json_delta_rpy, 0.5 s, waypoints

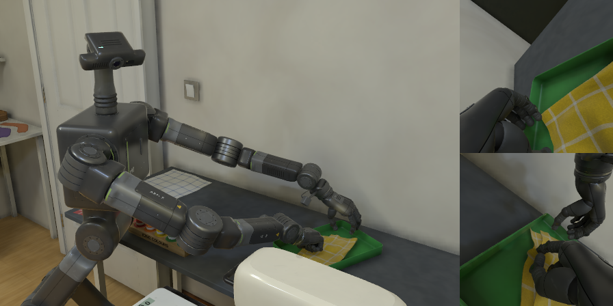R 604 92 -1, 16 18 -97, 62 74 24, 0, tips 33 78 94, 29 110 122, 5 40 64, -10 37 59, -22 37 55. L 726 194 48, 18 18 -97, -92 37 -10, 40, tips 15 -20 124, 21 -74 126, 4 -74 125, -13 -75 122, -27 -77 109. Base. Camera 512 -1208 831, -12 93 -35, 99 13 0

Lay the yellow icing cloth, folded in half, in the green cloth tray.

{"right": {"position": {"x": -0.9, "y": -0.2, "z": -1.5}, "rotation": {"roll": -0.5, "pitch": 0.3, "yaw": 0.0}, "thumb": {"thumb_x": 0.0, "thumb_y": 0.5, "thumb_z": 0.1}, "index": {"index_x": -0.6, "index_y": -3.9, "index_z": 0.8}, "middle": {"middle_x": 0.0, "middle_y": 0.5, "middle_z": -0.1}, "ring": {"ring_x": 0.0, "ring_y": 0.0, "ring_z": -0.2}, "little": {"little_x": 0.1, "little_y": 0.1, "little_z": -0.1}}, "left": {"position": {"x": -12.6, "y": -7.4, "z": -4.8}, "rotation": {"roll": -7.5, "pitch": 6.8, "yaw": 13.9}, "grip": 0.42, "thumb": {"thumb_x": 0.1, "thumb_y": 0.0, "thumb_z": 0.0}, "index": {"index_x": 0.0, "index_y": -1.0, "index_z": 0.0}, "middle": {"middle_x": 0.0, "middle_y": -0.8, "middle_z": 0.0}, "ring": {"ring_x": 0.0, "ring_y": -0.8, "ring_z": 0.0}, "little": {"little_x": 0.1, "little_y": -0.2, "little_z": 0.0}}, "base": {"forward": 0.0, "left": -0.1, "turn_left": 0.0}}
